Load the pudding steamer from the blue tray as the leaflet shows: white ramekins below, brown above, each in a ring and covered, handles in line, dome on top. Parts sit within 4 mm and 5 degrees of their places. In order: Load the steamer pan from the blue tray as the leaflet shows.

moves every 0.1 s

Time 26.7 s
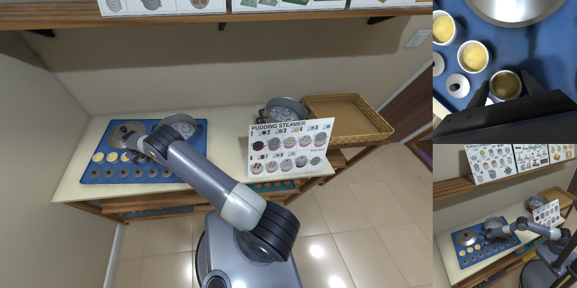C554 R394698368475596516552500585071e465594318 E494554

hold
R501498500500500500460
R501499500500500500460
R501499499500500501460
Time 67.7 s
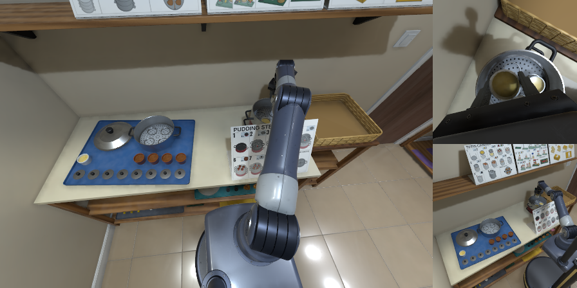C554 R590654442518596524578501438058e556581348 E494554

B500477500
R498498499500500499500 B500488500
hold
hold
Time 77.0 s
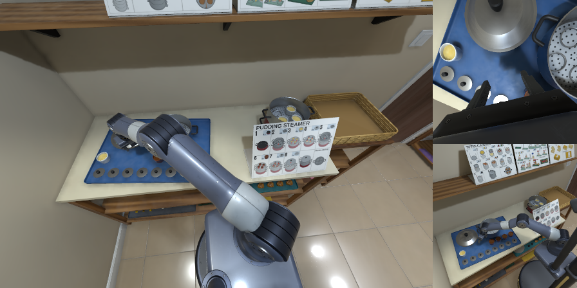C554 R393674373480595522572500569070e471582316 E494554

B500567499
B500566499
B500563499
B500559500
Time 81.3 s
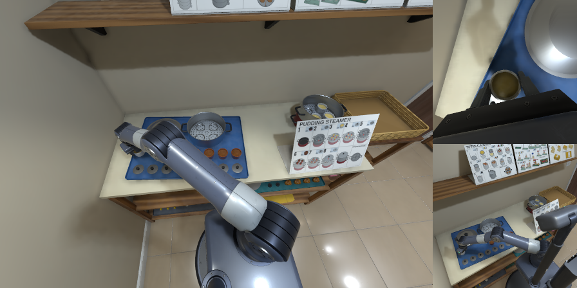C554 R394685374480595522572500569058e466588317 E494554

R529474510
R540482514
R547488517
R550490518
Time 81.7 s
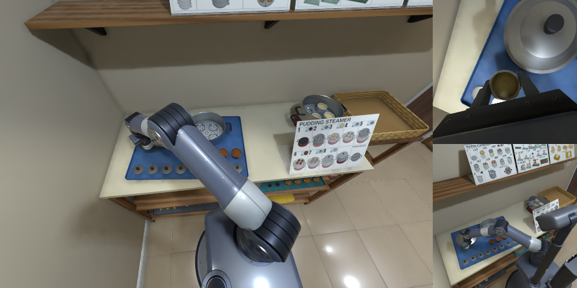C554 R409677380480595522572500569058e475575320 E494554

R552492519
R552492519
R551491518
R551491518
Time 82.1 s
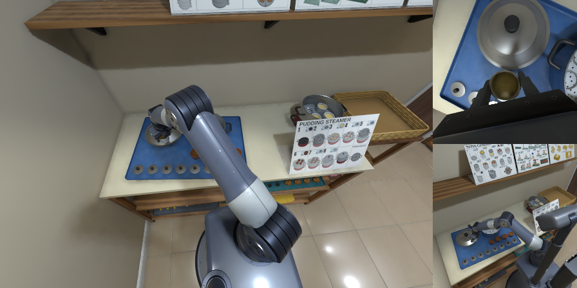C554 R432674388480595522572500569058e487566325 E494554

R551491518
R552492518
R551492518
R550491518
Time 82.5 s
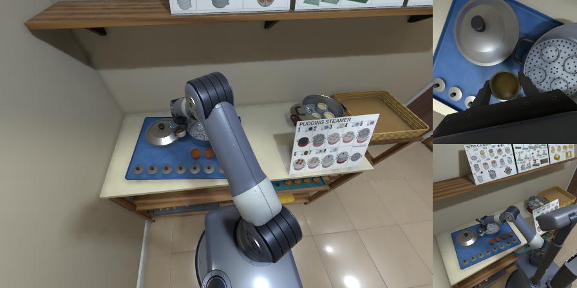C554 R454671396479595522572500569058e499560329 E494554

R551491518
R551491518
R552492518
R551492518
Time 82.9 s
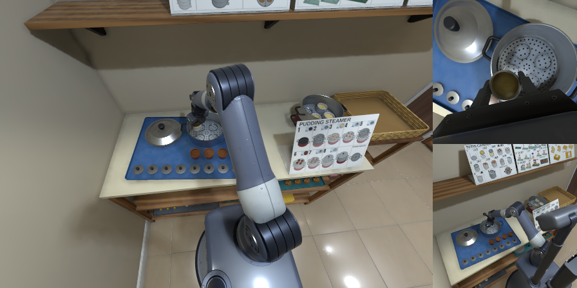C554 R475667405480596521572500569058e511557332 E494554

R552492519
R552491519
R551491518
R550492517
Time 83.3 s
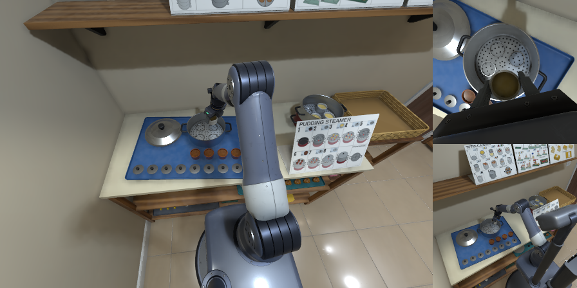C554 R498664413479596521572500569058e523556335 E494554

R551492518
R551492518
R551492518
R551492518
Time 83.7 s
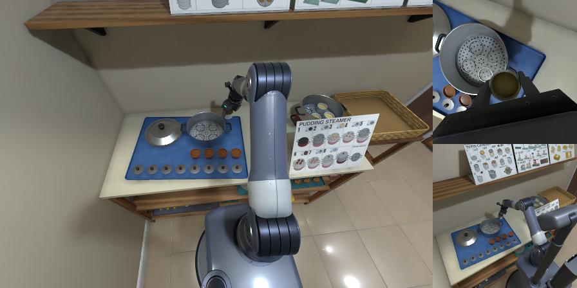C554 R520661421479596521572500569058e534559338 E494554

R551492519
R551492519
R550492518
R550492518
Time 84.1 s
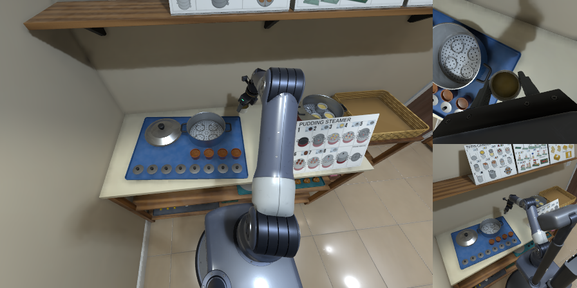C554 R542658430480596521572500569058e545564342 E494554

R550492518
R549492517
R542493515
R534494512
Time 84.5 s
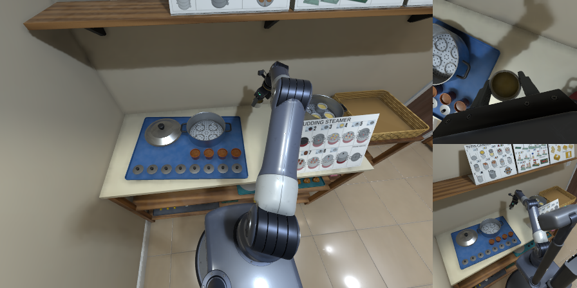C554 R562655437479596521572500569058e555575346 E494554

R524496508
R514497504
R506498501
hold
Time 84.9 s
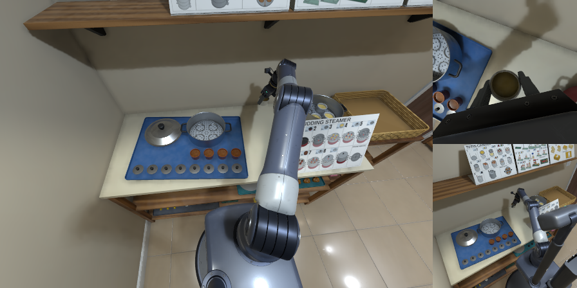C554 R569654440480596521572500569058e559580347 E494554

hold
hold
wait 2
R498499499
hold
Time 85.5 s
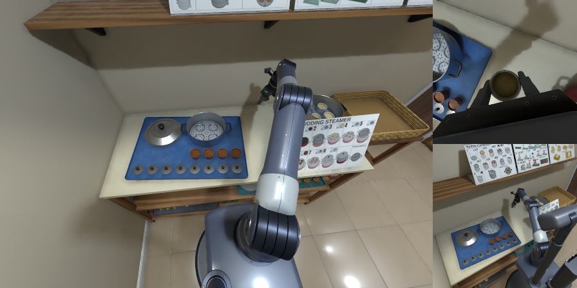C554 R569654440480596521572500569058e559580348 E494554

hold
hold
B500497500
B500490500
B500479500
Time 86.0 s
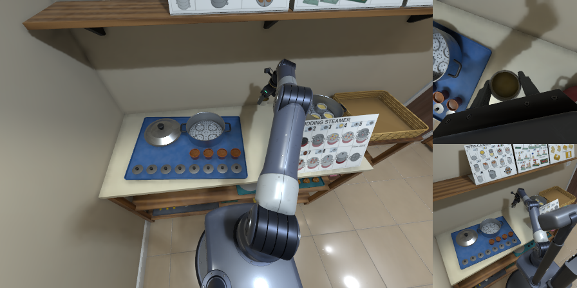C554 R569654440480596521572500569058e559580348 E494554

B500468500
B501458500
B501449501
B501443501
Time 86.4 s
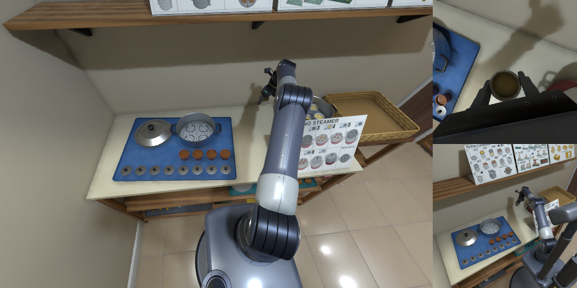C554 R569654440480596521572500569058e559580348 E494554

B501438500
B501436500
B501433501
B500434501
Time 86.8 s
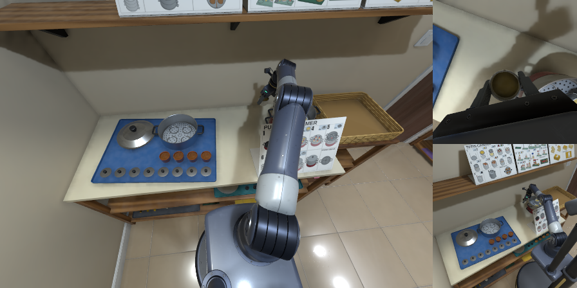C554 R569654440480596521572500569058e559580348 E494554

B500438500
B501443500
B501450500
B500458500
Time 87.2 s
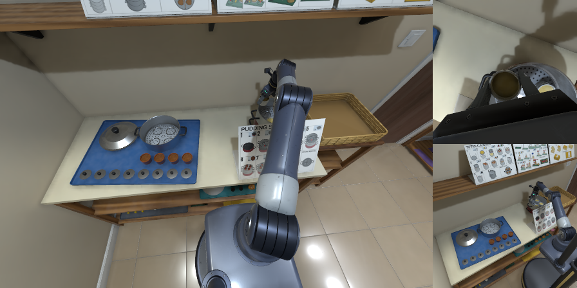C554 R569654440480596521572500569058e558580347 E494554

B500467500
B500478500
B500490500
hold
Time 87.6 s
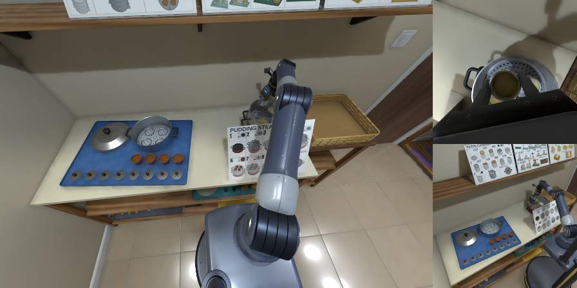C554 R569654440480596521572500569058e558580347 E494554

hold
hold
hold
R499503499
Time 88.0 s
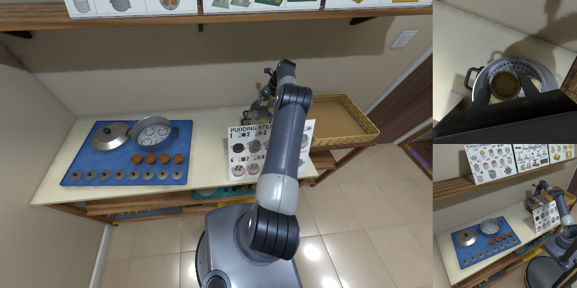C554 R569654440480596521572500569058e559580348 E494554

R499508498
R498516498
R498524498
R498532498
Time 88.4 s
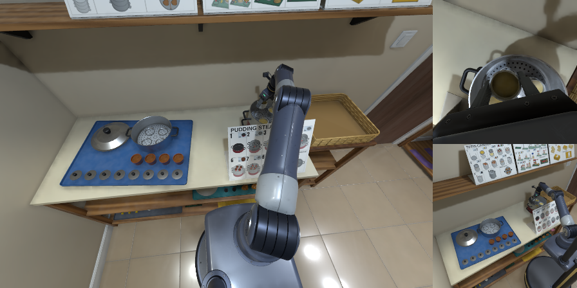C554 R568662440480596521572500569058e559583349 E494554

R499534498
R499531498
R499524499
R500516499
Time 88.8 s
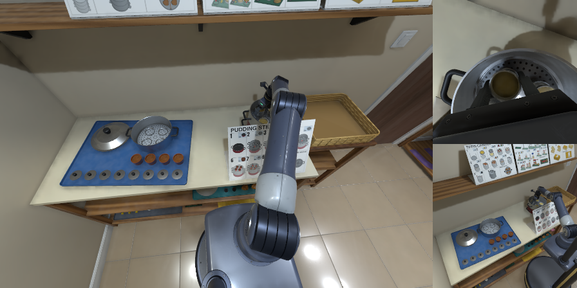C554 R568675439480596521572500569058e559589350 E494554

R500511499
R500506499
R500502499500500500512
hold
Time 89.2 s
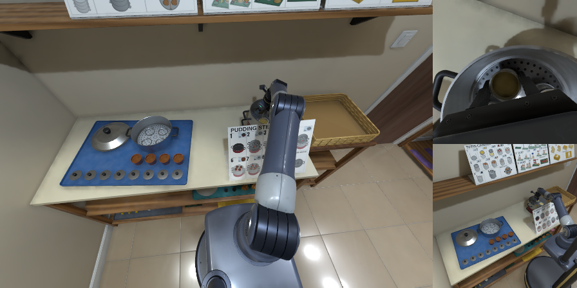C554 R568679439480596521572500569065e559591351 E494554

R500500499
hold
hold
hold
R500494499
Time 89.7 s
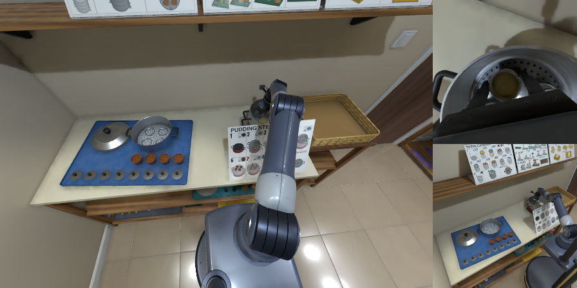C554 R568679439480596521572500569070e559591351 E494554

R500487499
R500476499
R500466499
R498458498
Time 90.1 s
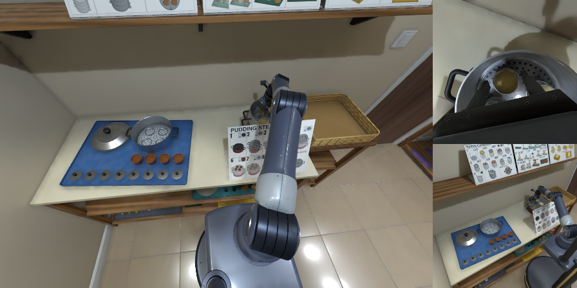C554 R568670439480596521572500569070e559586350 E494554

R494456496500499500464
R486464492
R476475487500498500500
R464486482500497500500
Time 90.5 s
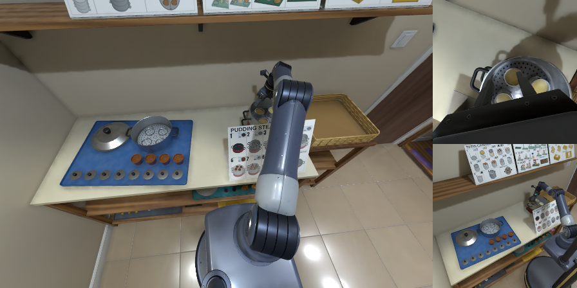C554 R562655436479596521571500570047e555573345 E494554

R456493478500497500500
R451497475500497500500
R450498474500498500500
R450499475500498500500
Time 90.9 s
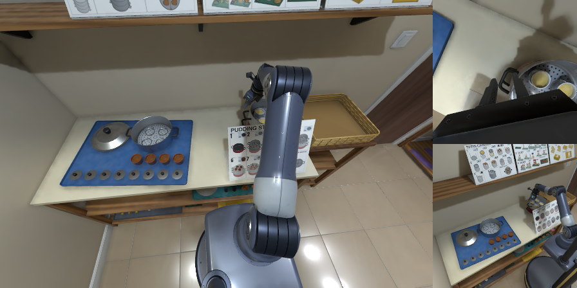C554 R542653426479596521568499573034e545560339 E494554

R450499475500497500500
R450498474500497500500
R451498474500497501500
R452498475499497501500
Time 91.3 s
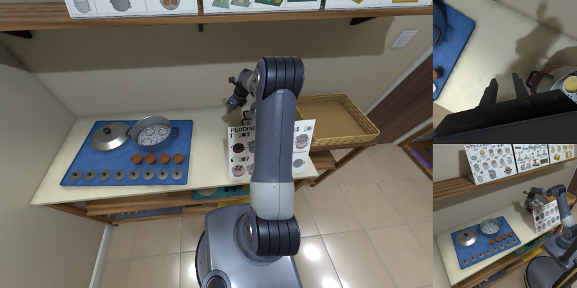C554 R520653416478595520565499576034e535552332 E494554

R451499475499497500500
R450499474500497500500
R451500474500497500500
R451502475500497500500
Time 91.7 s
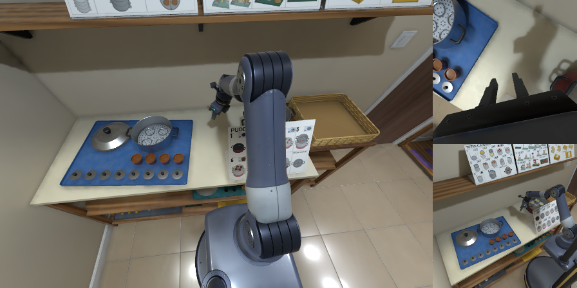C554 R498653405478596519562499578034e525547327 E494554

R451505475500497501500
R451508475500497501500
R452511475500497500500
R453512476500497500500
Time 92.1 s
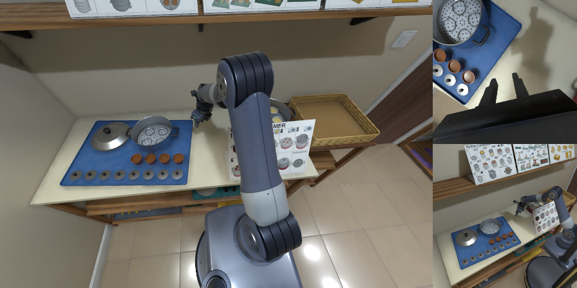C554 R476657395477596518558499581034e514547323 E494554

R453512476500497501500
R453512475
R453512475499498500500
R453512476500497500500
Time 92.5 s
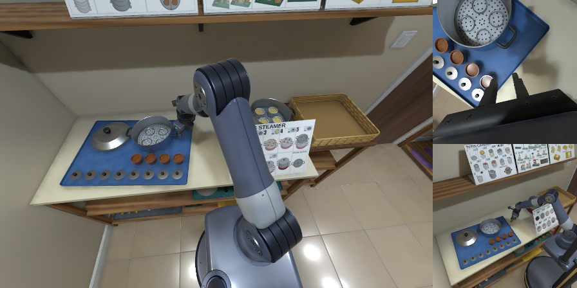C554 R455662384476596516556500583034e503550321 E494554

R452512476500497501500
R453512476500497501500
R452512475500497501500
R452512475500497501500
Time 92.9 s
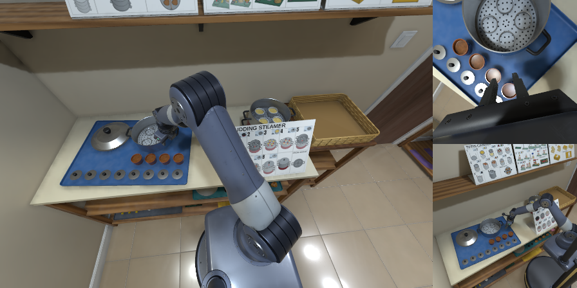C554 R434668374475596515552500585034e491555318 E494554

R453512476500497500500
R454512476500497500500
R453512475500497501500
R452513475500497501500
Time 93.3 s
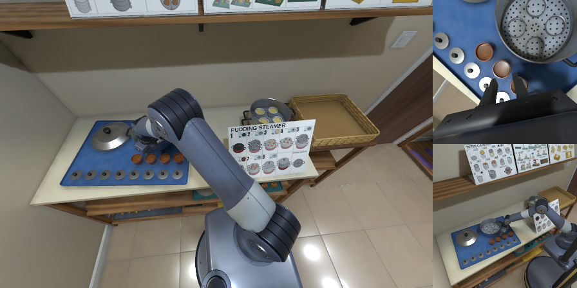C554 R413674364475596514548500588034e478563314 E494554

R453514476500497500500
R453514476500497500500
R453513476500497501500
R453513476500497501500
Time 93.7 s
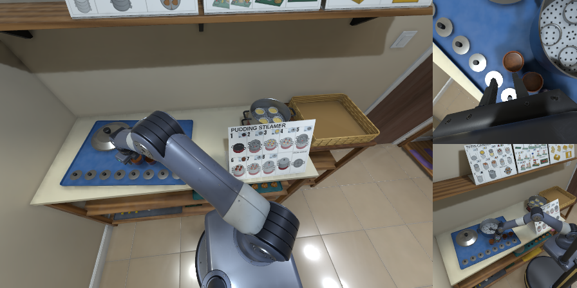C554 R392680353474596513544500590034e467576309 E494554

R455513477500497501500
R461512479
R468510483500498501500
R478506489
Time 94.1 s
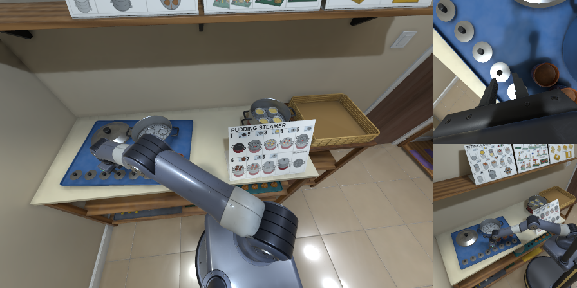C554 R374686345473596512541500591034e458591305 E494554

R488503493
R495501496
R499500498
hold
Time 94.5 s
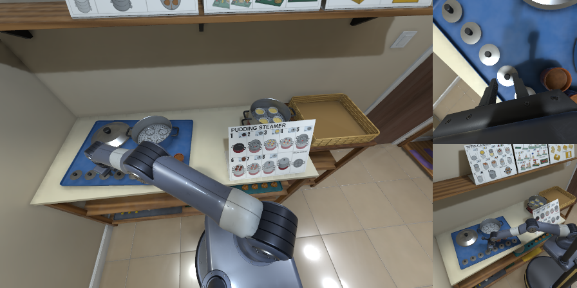C554 R371687343473596512541500591034e456595303 E494554

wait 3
R502499500
R502499501
hold
hold
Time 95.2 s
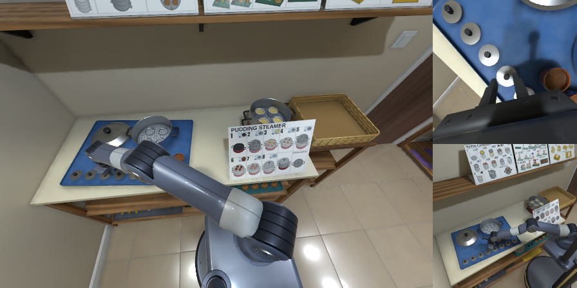C554 R371687343473596512541500591034e457595304 E494554

hold
R501502499
R501506500
R501512500
R501516500
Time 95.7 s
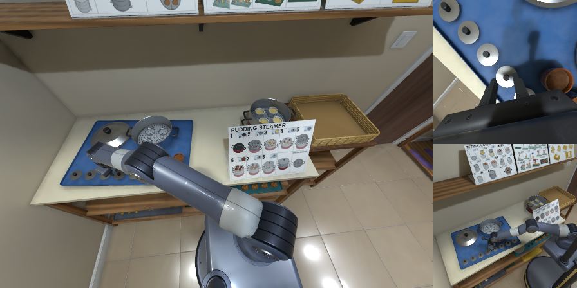C554 R371690343473596512541500591034e456597304 E494554

R501517500
R501515500
R501510500
R501506499
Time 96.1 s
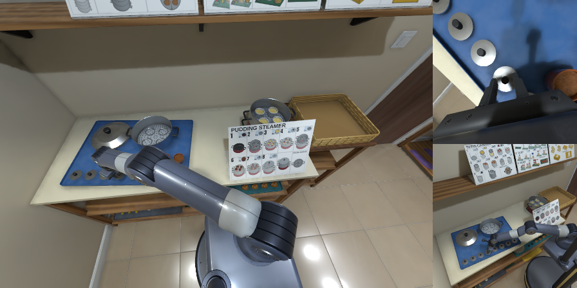C554 R371697343473596512541500591034e455602304 E494554

hold
hold
R501499500500500500466
hold
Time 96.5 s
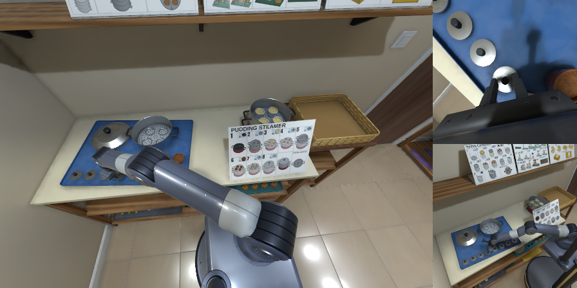C554 R371697343473596512541500591028e455603304 E494554

hold
hold
R501499499
hold
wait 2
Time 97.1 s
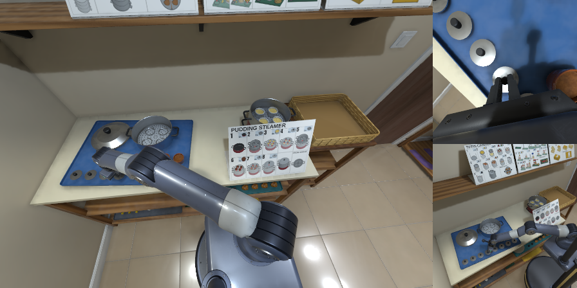C554 R371698343473596512541500591014e455603304 E494554

R501494500
R501487500
R502476500
R503468500500501500500
